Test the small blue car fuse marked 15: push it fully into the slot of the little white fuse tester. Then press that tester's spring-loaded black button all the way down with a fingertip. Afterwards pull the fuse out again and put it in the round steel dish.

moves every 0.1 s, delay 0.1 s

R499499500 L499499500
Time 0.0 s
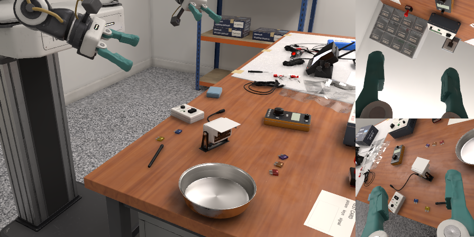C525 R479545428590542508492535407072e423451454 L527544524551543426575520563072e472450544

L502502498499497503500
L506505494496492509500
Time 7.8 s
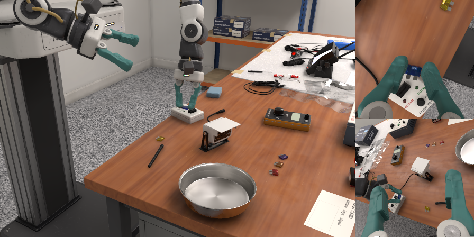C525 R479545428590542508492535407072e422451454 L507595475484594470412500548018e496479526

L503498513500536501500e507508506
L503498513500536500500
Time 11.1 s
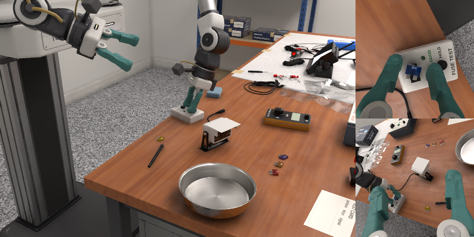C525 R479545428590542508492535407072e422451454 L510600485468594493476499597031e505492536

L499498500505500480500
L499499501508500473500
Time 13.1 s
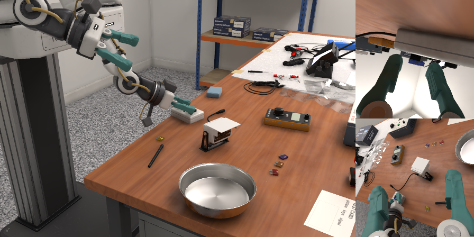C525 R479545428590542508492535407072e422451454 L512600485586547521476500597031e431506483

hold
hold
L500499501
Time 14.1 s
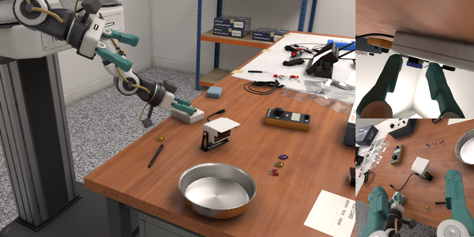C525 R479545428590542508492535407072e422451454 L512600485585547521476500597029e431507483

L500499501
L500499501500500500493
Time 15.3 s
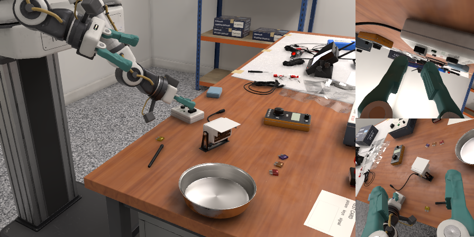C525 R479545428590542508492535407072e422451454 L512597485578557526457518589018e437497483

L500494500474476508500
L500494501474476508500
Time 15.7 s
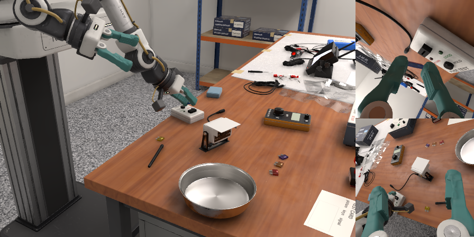C525 R479545428590542508492535407072e422451454 L512595484560576524427540556018e445487486

L501495501474477508500
L501496502474477508500
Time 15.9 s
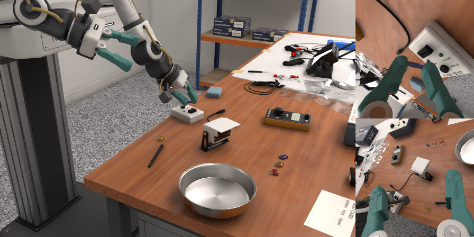C525 R479545428590542508492535407072e422451454 L512594484553583519418544536018e449482489

L500498502473477508500
L500500502473477508500
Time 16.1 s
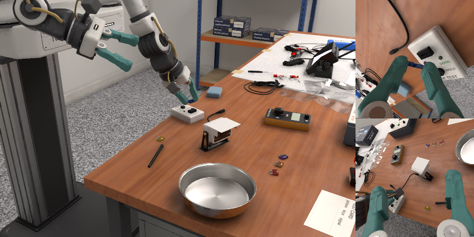C525 R479545428590542508492535407072e422451454 L512594485546588512411544515018e453479491

L500501502474477508500
L500501503474477508500
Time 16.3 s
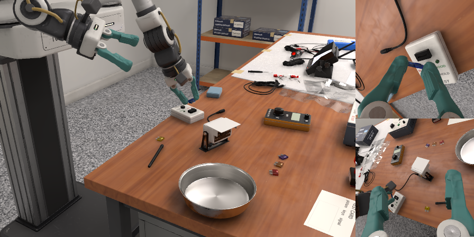C525 R479545428590542508492535407072e422451454 L512594485540592502408540494018e457476493

L500500503474477508500
L500501503473477508500
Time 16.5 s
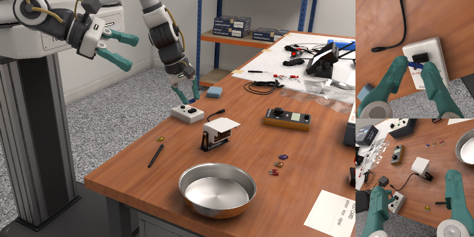C525 R479545428590542508492535407072e422451454 L512594485535593492409532473018e462474496

L500502504474477508500
L500503504475478508500
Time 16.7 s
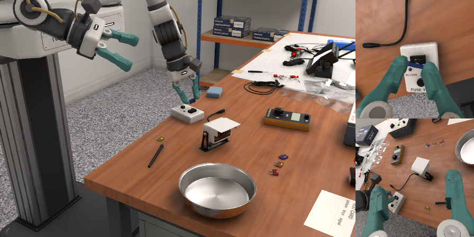C525 R479545428590542508492535407072e422451454 L512595486532593481414521454018e467473499

L499503503477480507500
L499504502483486505500
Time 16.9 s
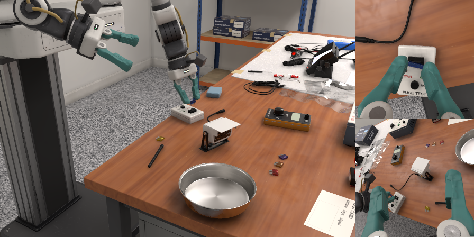C525 R479545428590542508492535407072e422451454 L513595486531591474419511443018e472474502

L499505502489491503500
hold
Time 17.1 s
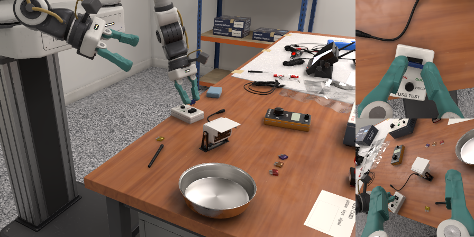C525 R479545428590542508492535407072e422451454 L513596486531589466425501434018e475475503

hold
L499500501500500500500
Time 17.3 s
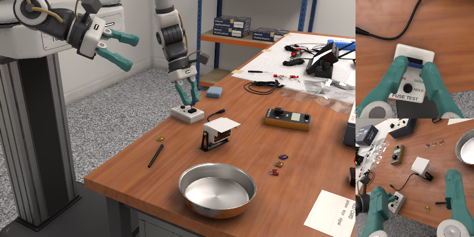C525 R479545428590542508492535407072e422451454 L512597486531588465425500433018e476475504

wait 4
L499500501499500500500
L499501500
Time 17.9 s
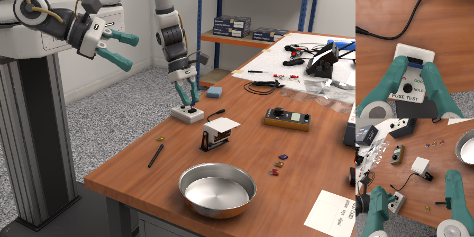C525 R479545428590542508492535407072e422451454 L512597486531588465425500433018e476475504

L499502500498500501500
hold
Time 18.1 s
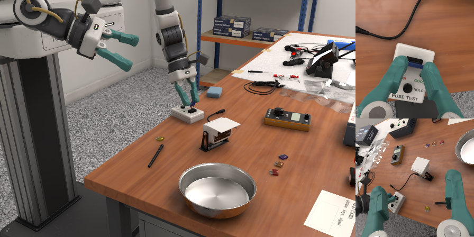C525 R479545428590542508492535407072e422451454 L512597486531588464425499433018e476476504

L499501501
L499502501
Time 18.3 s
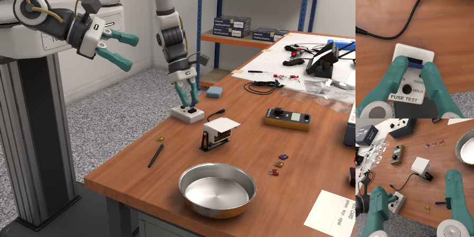C525 R479545428590542508492535407072e422451454 L512598486530588464426498433018e477476504

L499502501
L499502500
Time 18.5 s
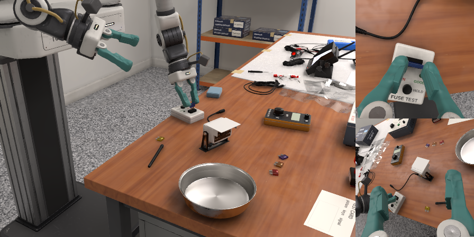C525 R479545428590542508492535407072e422451454 L512598486530588463425498433018e477477504

L499502500
L499502501
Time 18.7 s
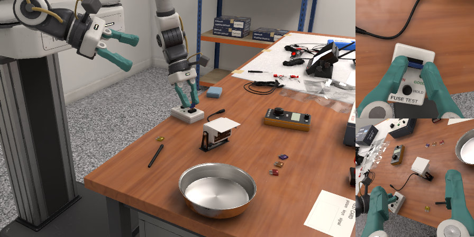C525 R479545428590542508492535407072e422451454 L512598486530588464425498433018e477477503

L500502501
L500503501
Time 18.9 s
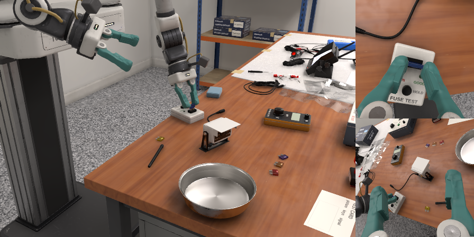C525 R479545428590542508492535407072e422451454 L512599486531588463425498433017e477477503

L500503501
L500503501
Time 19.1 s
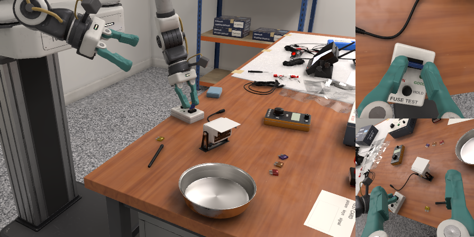C525 R479545428590542508492535407072e422451454 L512599486531588463425498433017e477478503

L500503501
L499504501
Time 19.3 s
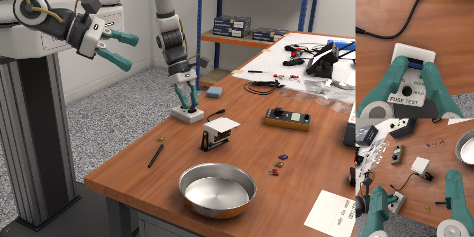C525 R479545428590542508492535407072e422451454 L512599486531588463425498433017e478478503

hold
L499503501
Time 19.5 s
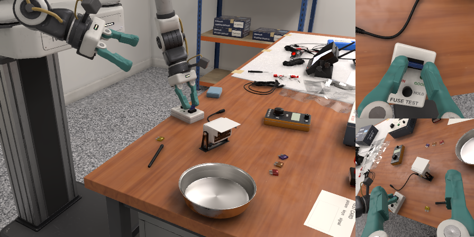C525 R479545428590542508492535407072e422451454 L512600486531588463426498433017e478478503

L499503501
hold
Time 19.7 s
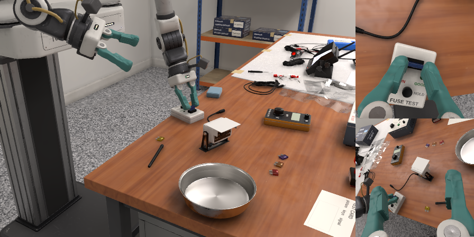C525 R479545428590542508492535407072e422451454 L512600486531588463426498433017e478478503

L500499501500500500500
hold
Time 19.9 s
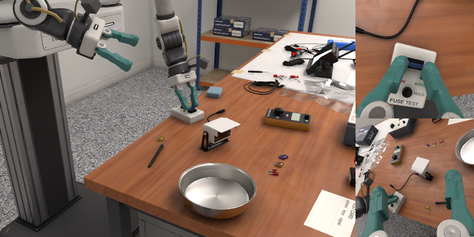C525 R479545428590542508492535407072e422451454 L512600486531588463426498433018e478478503

hold
hold
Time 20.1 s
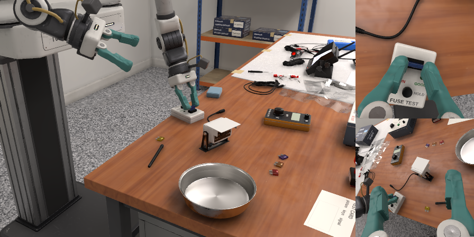C525 R479545428590542508492535407072e422451454 L512600486531588463426498433018e478478503

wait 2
R500501502500500500460 L499499500500500500510
R501508510502500501460 L499499500500500500507
